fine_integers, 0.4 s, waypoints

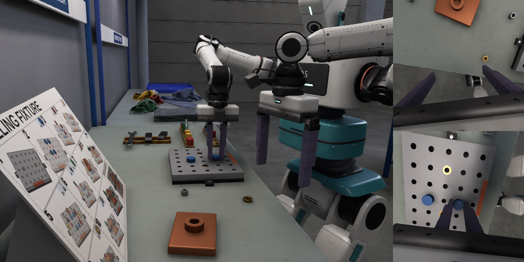R 422 -69 50, 0 0 -100, -95 31 0, 27. L 451 272 129, 0 0 -100, 0 -100 0, 128. Base. Camera 895 758 372, -42 -87 -25, -90 43 2
42210,-6871,4983,-18409,25424,-47,2730,45055,27158,12881,31406,1,6,12800,0,0,0

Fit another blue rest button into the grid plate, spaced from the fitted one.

42124,-6860,4416,-18412,25444,6,7,45106,27154,12856,31407,-1,-1,12800,-16,3,0
